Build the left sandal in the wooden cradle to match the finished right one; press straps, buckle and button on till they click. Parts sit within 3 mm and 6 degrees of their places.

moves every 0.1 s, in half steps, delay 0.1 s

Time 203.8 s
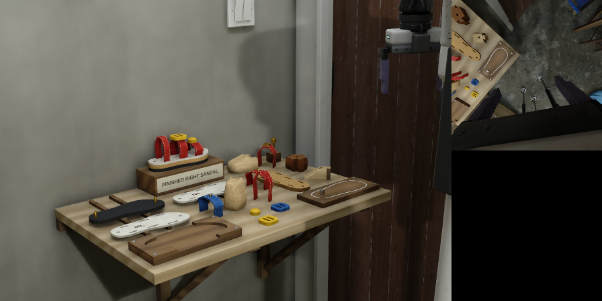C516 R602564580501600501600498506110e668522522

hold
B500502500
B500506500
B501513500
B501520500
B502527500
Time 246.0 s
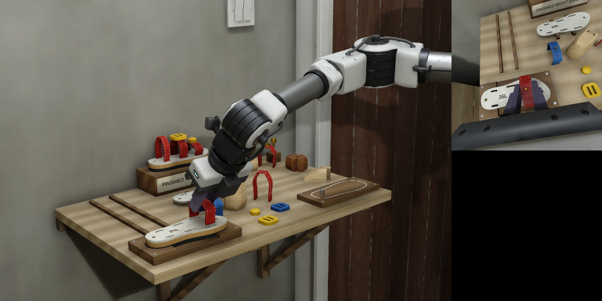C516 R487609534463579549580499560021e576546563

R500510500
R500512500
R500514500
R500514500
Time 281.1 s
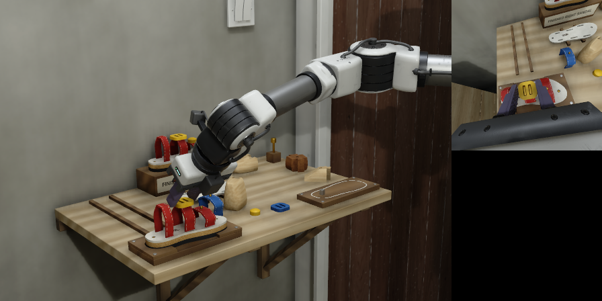C516 R479602528459573554579499561035e572546553

R499512501499500499500
R497522506497500497500
R496532507
R494540509496500496500
R494542509
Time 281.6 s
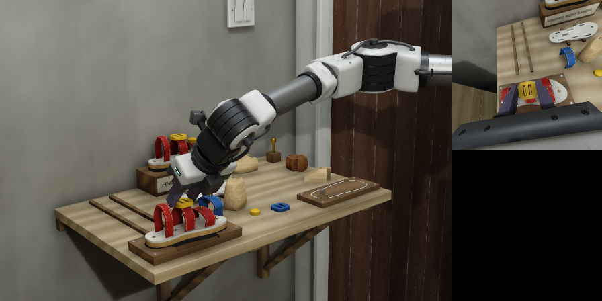C516 R479602528458573554579500561035e572547553

R494544509
hold
hold
hold
hold
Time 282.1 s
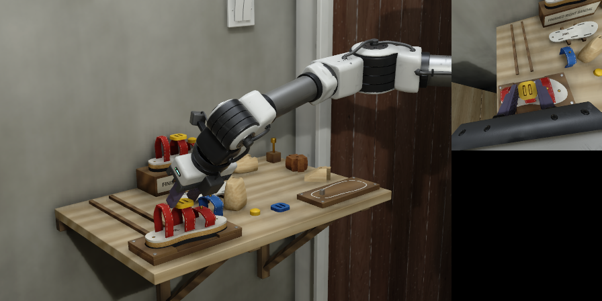C516 R479603528459574554579500561035e572547553

R496532507
R497524506499500496500
R499514504500500497500
R499506501500500500500
R500502500
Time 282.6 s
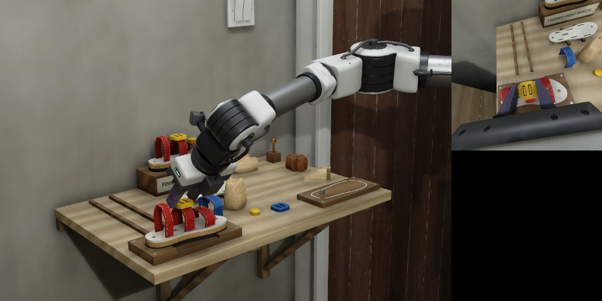C516 R479603528459573554579499561035e572546553

R500498500500500500500
R500496500
R500494500
hold
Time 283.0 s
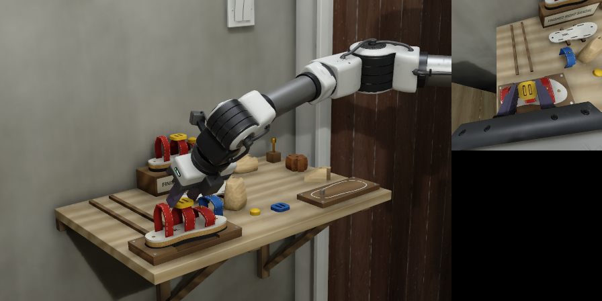C516 R479602528459573554579499561035e572546553

hold
R500498500
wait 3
R500504500
R500506500500500500510
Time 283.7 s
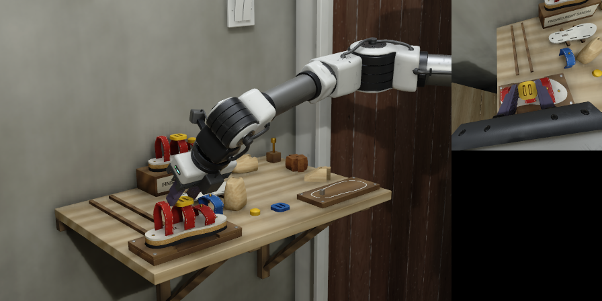C516 R479602528459573554579499561035e572546553

R501506499500500500507
hold
hold
hold
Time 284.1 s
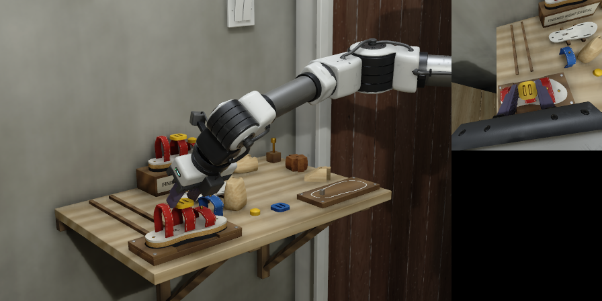C516 R479603528459573554579499561040e572546553

hold
R500496500
R500482500
R503466503500498500490
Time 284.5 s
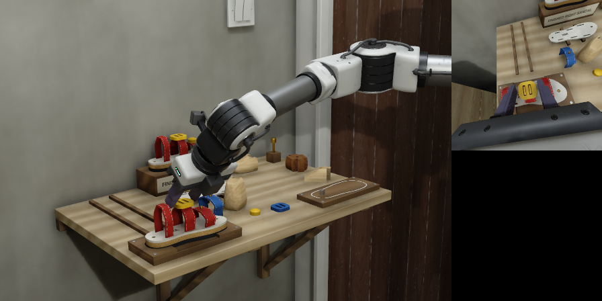C516 R479601528459573554579499561042e572546553

R516454518500490500500
R531456534500482500500
R548480551500472500500
R558512558500466500500
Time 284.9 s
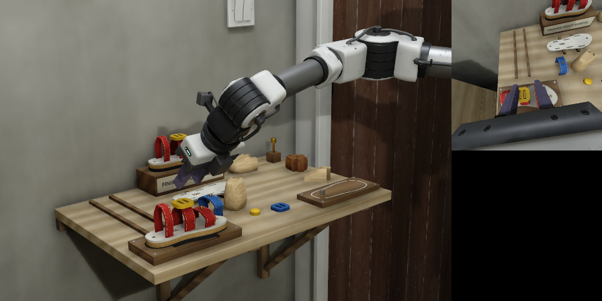C516 R484594534453573549572500570032e578540565

R563532565500464500500
R563534565500464500500
R564534563500464500500e588500598
R563534562500464500500e595498591
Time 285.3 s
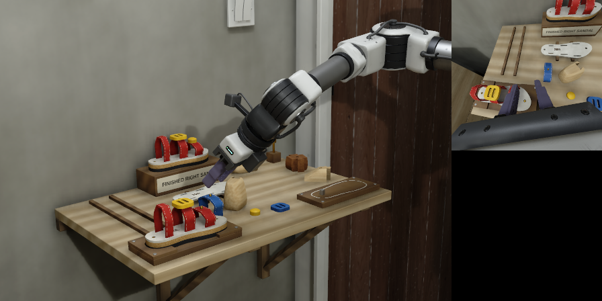C516 R497600546442573536552499585032e594540587

R564534563500464500500e602498584
R563536562500464500500
R560538556500466500500
R550542546500472500500
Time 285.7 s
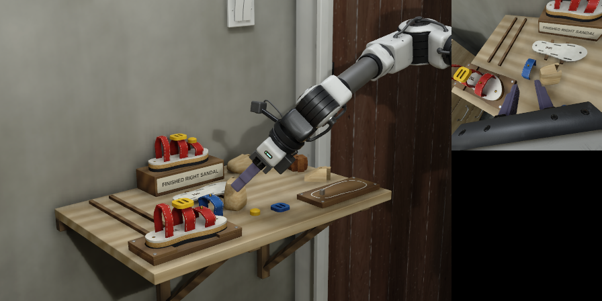C516 R509607558434573521530499596032e614540602

R533542529500482500500
R513538513
R503526503499498499500
hold
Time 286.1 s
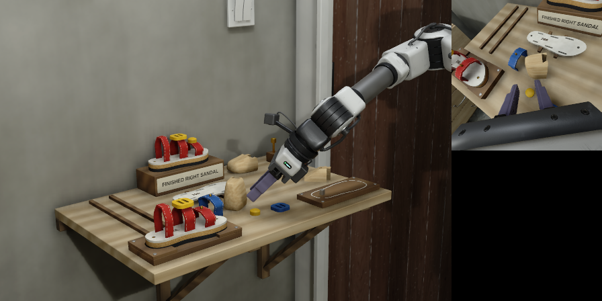C516 R513614562433573515522500598032e620545606

hold
hold
hold
R500518500501500501500e496508499
R500532500e497520500
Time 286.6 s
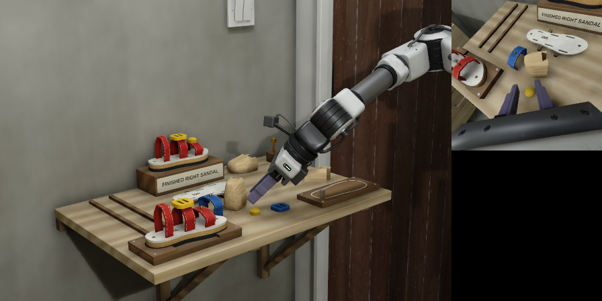C516 R514617562433573515522499598032e620545606

R500540500e494528503
R499532501e497526500
R499518501e494514497
Re497508500
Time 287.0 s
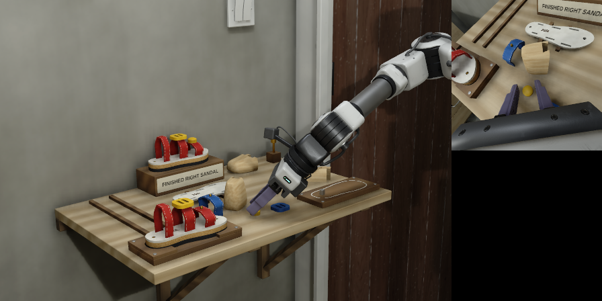C516 R513622562433572515522499598032e619550606

hold
R500500500500502500468
hold
hold
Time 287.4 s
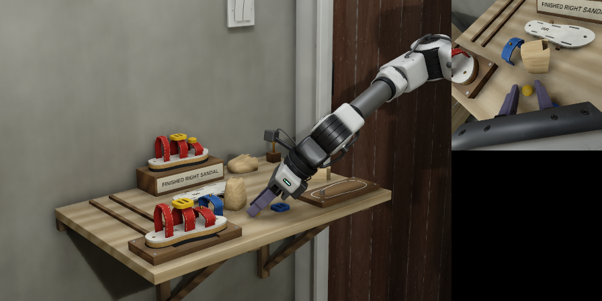C516 R513622563433572516523499597025e619550606

hold
hold
hold
R500498500
R500482500
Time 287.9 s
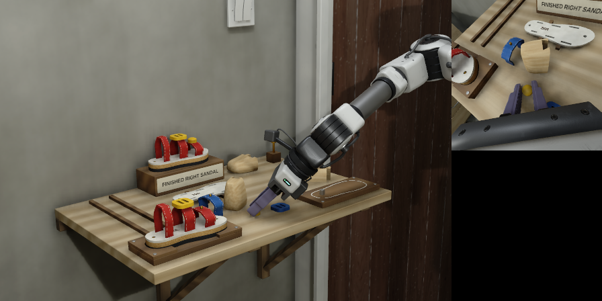C516 R513622562433572516522499597021e619550606

R499462499500498500500e503468500
R494434494500496500500e506446500
R487418485500490500500e500440494
R473416468500480500500e491438489
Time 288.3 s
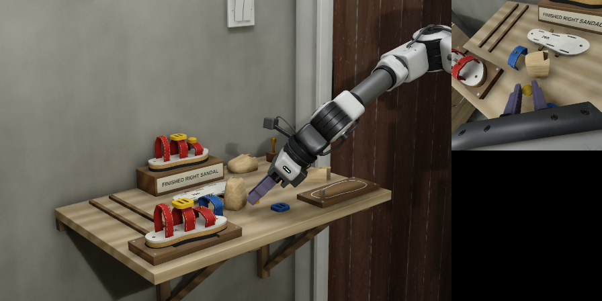C516 R512611561432572514519499598021e620541606

R459430454500472500500e479448482
R450456442500466500500e470466479
R446478438499462501500e462484476
R447492437499462501500
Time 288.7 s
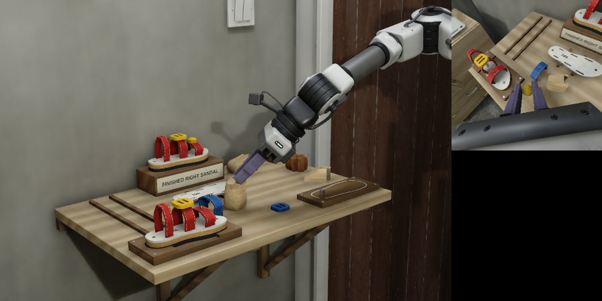C516 R503601551431572499497499600021e614534601

R449496438500462500500
R449498438500462500500
R449498441500462500500
R454502444500466500500
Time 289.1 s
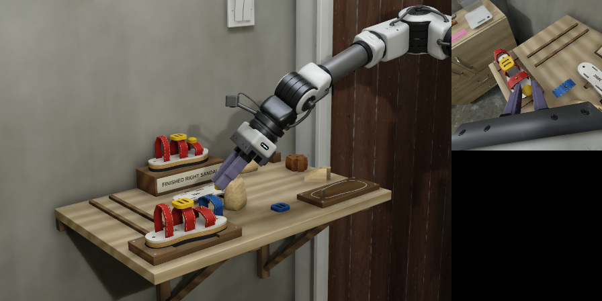C516 R492600537435573479469500595021e605534596

R459506451500470500500
R473516468500480500500
R487524485500490500500
R499522496
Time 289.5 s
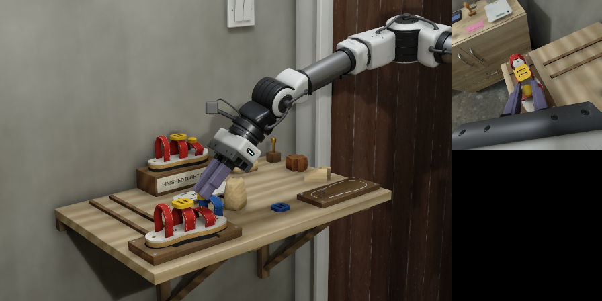C516 R487603531438573471458500591021e599538592

hold
R500504500
hold
hold
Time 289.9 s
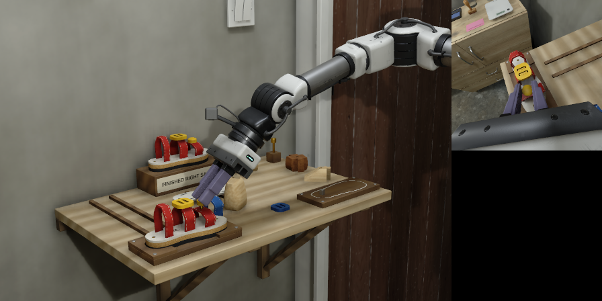C516 R487604531438573471458500591021e599539592

hold
R497500506
R494500509
R496502507
R500504503
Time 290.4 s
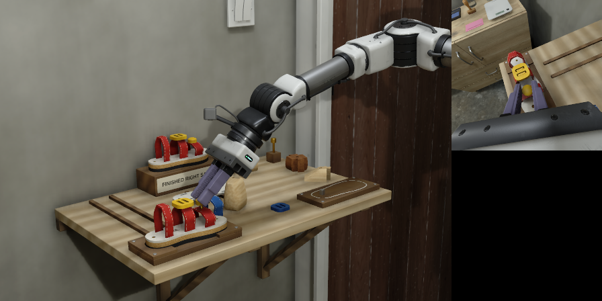C516 R486605532438573471458500591021e599540592

R500506500
R500508500
R500508500
R500508500
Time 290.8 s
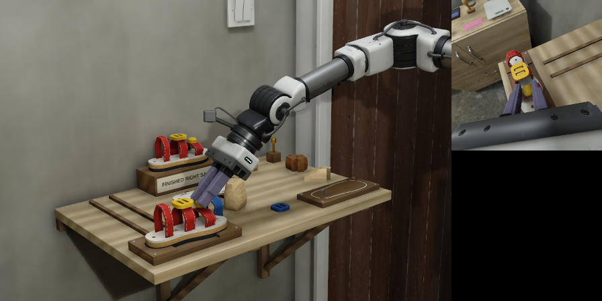C516 R486606532438573471458500591021e599541592

hold
hold
hold
R497508500501498499500
R496518499
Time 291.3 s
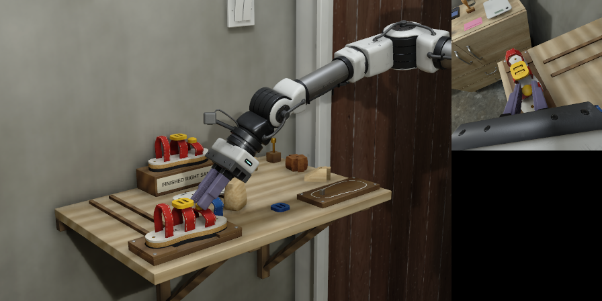C516 R486607532438573471457500590021e598541592

R496524499503500497500
R494530497
R493530499501500496500
R493528499
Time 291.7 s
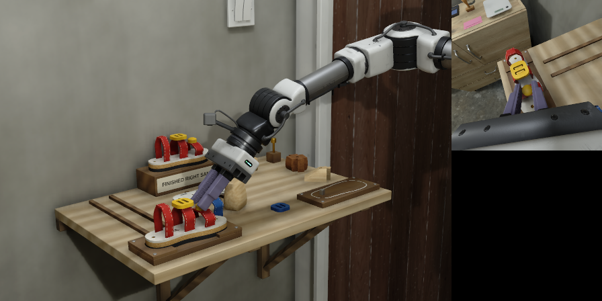C516 R486607532438573471457499590021e598541591

R497518500500500497500
R499506501500500500500
R500498500
R500494500500500500500
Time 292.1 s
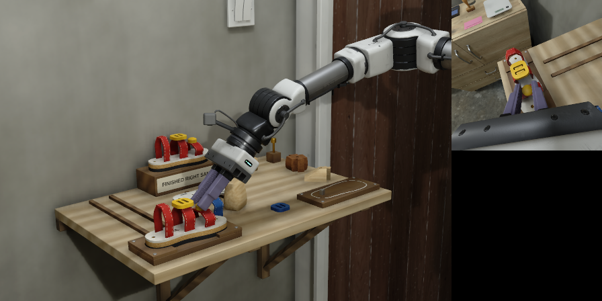C516 R486607532438573471457499590021e598541592

R500492500
hold
hold
hold
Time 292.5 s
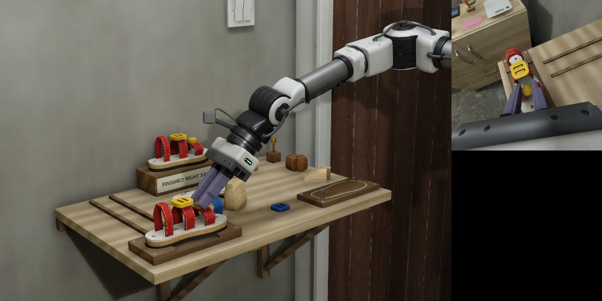C516 R486606532438573471457499590021e598541592

R500500500499502501500
R500504500499502501510
R501504501499500501507
hold
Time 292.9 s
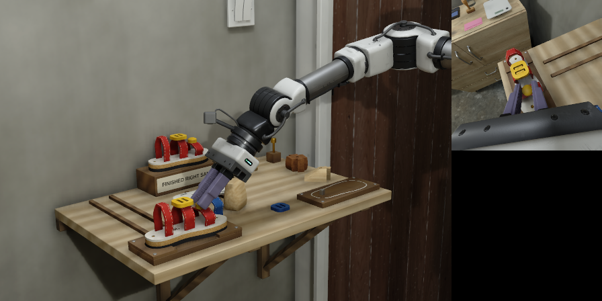C516 R486607532438573471457500590021e599541592

R500498500
hold
hold
R501498501
R507482504
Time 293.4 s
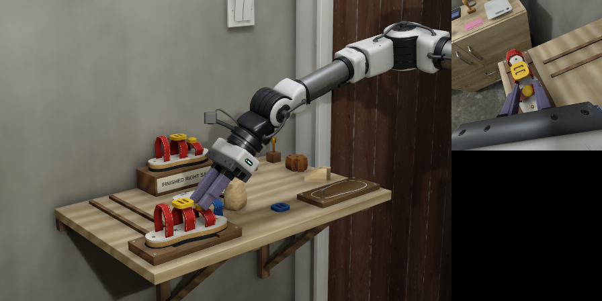C516 R486606532438572470457500590028e599541592

R516462507501500499540e516466507
R533436507501500499540
R550420504501500499540
R558412504500500500540
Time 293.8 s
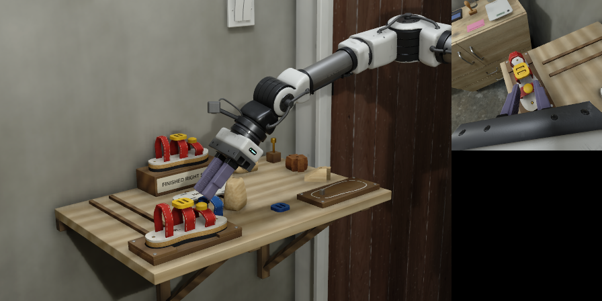C516 R491597533438573471457500590028e604532595

R557416502500500500540
R545434500500500500534
R531456500
R517478500
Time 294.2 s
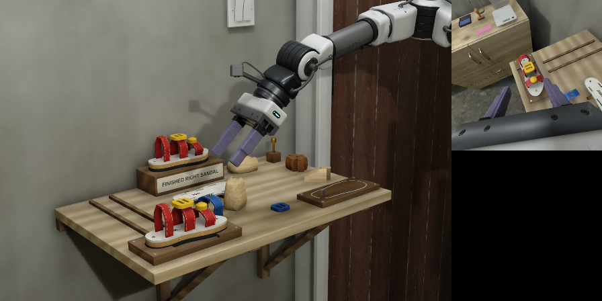C516 R501582533438573472458499591078e613523598

hold
hold
hold
hold
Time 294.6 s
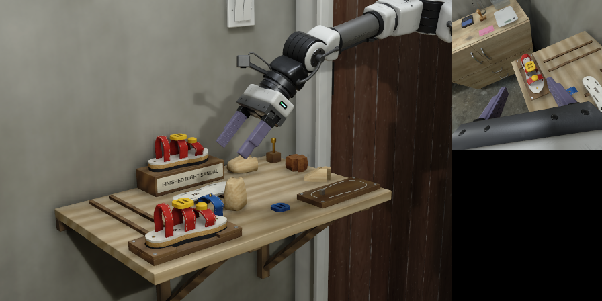C516 R502580534438573471457499590080e614523598

hold
hold
hold
hold
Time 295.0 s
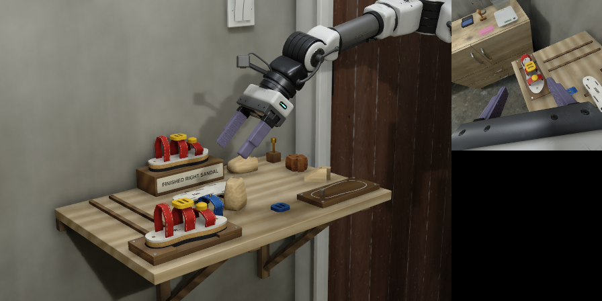C516 R502580534438573471457499590080e614523598

hold
hold
hold
hold
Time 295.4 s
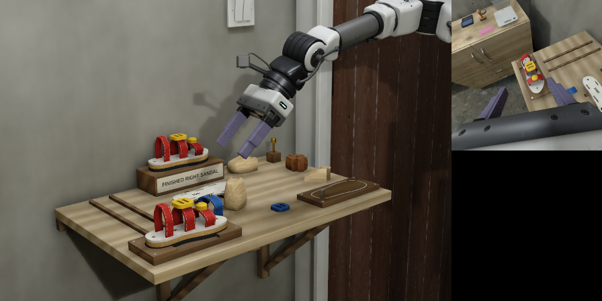C516 R502580534438573471457499590080e614523598

done
